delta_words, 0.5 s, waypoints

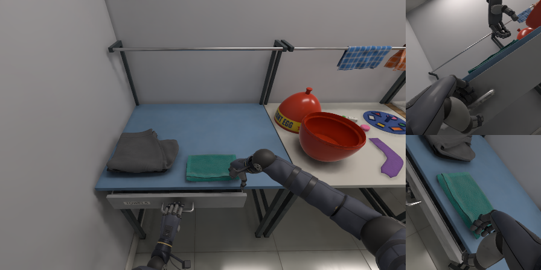R 147 639 419, 6 99 -13, -43 14 89, 48, tips 15 15 124, 21 78 125, 4 78 125, -13 79 122, -27 81 110. L -99 785 355, 19 53 83, -12 85 -52, 34, tips 15 -22 124, 21 -72 125, 4 -71 125, -12 -72 122, -28 -74 109. Base. Head 0 42. Camera 1479, 0 67 74, 100 0 0

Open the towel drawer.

R right 0 close 1t500500500i500500500m500500500r500500500l500500500 L near 1 ccw 1 close 12t500493500i500508500m500507500r500507500l500507500 B500500500 E497499
